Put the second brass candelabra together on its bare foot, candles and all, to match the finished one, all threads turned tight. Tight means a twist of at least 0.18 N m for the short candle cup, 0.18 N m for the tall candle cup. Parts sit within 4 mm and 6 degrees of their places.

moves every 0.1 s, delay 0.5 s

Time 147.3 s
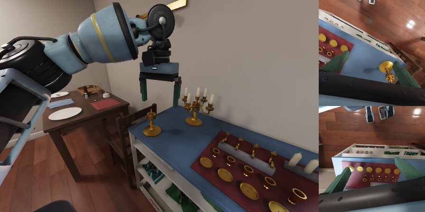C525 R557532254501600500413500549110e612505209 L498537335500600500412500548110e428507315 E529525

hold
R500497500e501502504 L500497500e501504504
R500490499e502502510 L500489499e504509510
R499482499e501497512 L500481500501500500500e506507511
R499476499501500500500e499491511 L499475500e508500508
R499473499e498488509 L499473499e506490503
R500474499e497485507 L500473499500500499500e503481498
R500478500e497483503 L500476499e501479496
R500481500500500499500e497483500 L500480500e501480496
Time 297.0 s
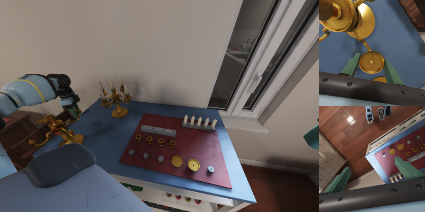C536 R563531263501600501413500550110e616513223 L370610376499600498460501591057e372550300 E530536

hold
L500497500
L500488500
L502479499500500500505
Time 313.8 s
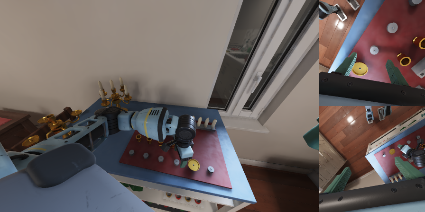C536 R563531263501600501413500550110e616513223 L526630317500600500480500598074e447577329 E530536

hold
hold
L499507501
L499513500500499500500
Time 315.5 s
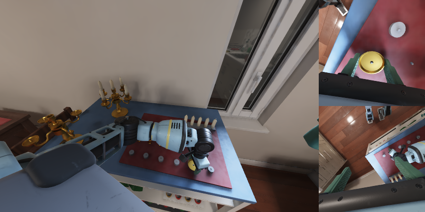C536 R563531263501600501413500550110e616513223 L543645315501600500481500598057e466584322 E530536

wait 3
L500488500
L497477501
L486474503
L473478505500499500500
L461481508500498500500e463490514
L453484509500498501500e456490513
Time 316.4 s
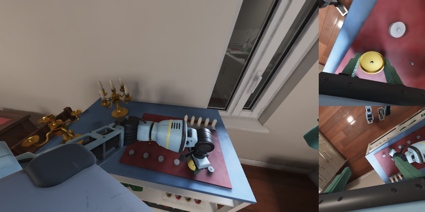C536 R563531263501600501413500550110e616513223 L543645315501600500481500598057e466584322 E530536

L450486509500498501500e452491509
L449487510500498501500
L449487510499498501500
L449488509499497501500
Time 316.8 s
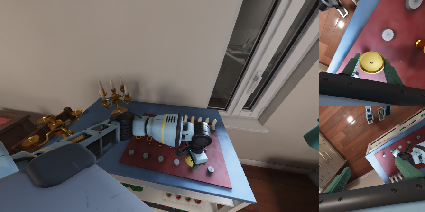C536 R563531263500600501413500550110e616513223 L537635316501600500481500598057e460580326 E530536

L449487510
L449487510500498501500
L450487510500498501500
L449487509500498501500
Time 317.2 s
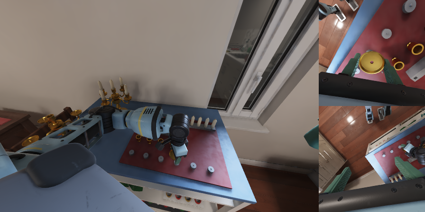C536 R563531263501600501413500550110e616513223 L516628320501600501478499597057e439576330 E530536

L449487509500498501500e451479482
L450487510500497501500e454477479
L450487510
L450487510500498501500
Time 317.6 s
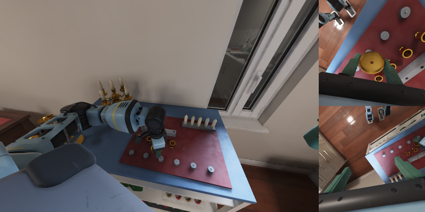C536 R563531263501600501413500550110e616513223 L493622324500600500474500597057e416571328 E530536

L450487509500497501500
L450487509
L450487510500498500500
L449487510500497501500
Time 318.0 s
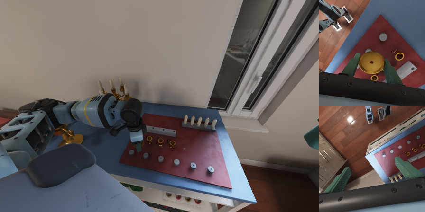C536 R563531263501600501413500550110e616513223 L471617328499600501471499596057e395562320 E530536

L450487510
L450487510500498501500
L450487510500497500500
L449487510501497500500e487488469
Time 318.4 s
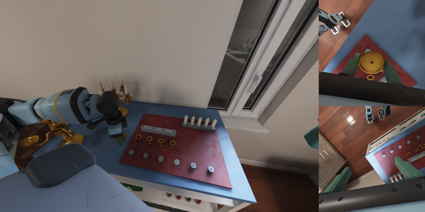C536 R562530263501600501413500550110e616513223 L449611332499600501468499595057e377553306 E530536

L449489510501498501500e488492470
L450491509500498501500
L454496508500498501500
L460501508501498501500
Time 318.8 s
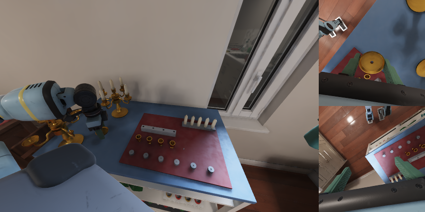C536 R562531263501600501413500550110e616513223 L426605337498600501465498594057e366544290 E530536

L474510506
L487515503
L495510501500500500500
L499503500
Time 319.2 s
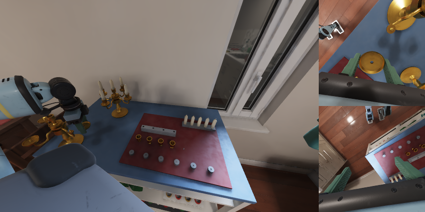C536 R563531263501600501413500550110e616513223 L404600341498600501461498592057e361539277 E530536

hold
hold
L499500500
L497500499
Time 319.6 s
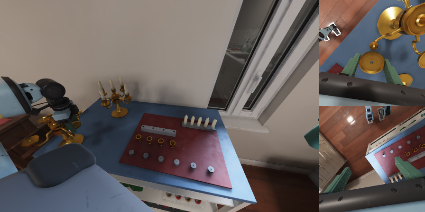C536 R562530263501600501413500550110e616513223 L392604343497600502460497592057e360537273 E530536

L496500497
L496499497
L496499497
L495500497
L495500497
